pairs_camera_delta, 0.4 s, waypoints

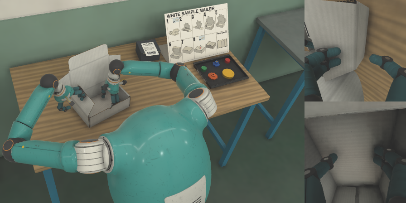R -227 1 1710, -26 69 68, 59 67 -45, 75, tips 0 -46 146, 12 46 147, -12 46 147. L -364 6 1573, 25 36 90, -75 66 -6, 54, tips 0 36 134, 12 -35 135, -12 -35 135. Base. Camera 2123, 10 -66 -75

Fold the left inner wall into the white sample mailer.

R: position x=+0 y=+8 z=+9 rotation rx=+0.8 ry=-0.5 rz=+0.9 grip=+1 thumb thumb_x=+0 thumb_y=+0 thumb_z=+0 index index_x=+0 index_y=+0 index_z=+2 middle middle_x=+0 middle_y=+0 middle_z=+0 | L: position x=+27 y=-4 z=+31 rotation rx=-4.9 ry=-6.6 rz=+4.5 grip=+1 thumb thumb_x=+0 thumb_y=+0 thumb_z=+0 index index_x=+0 index_y=-1 index_z=+0 middle middle_x=+0 middle_y=+0 middle_z=+0 | base forward=+0 left=+0 turn_left=+0.0
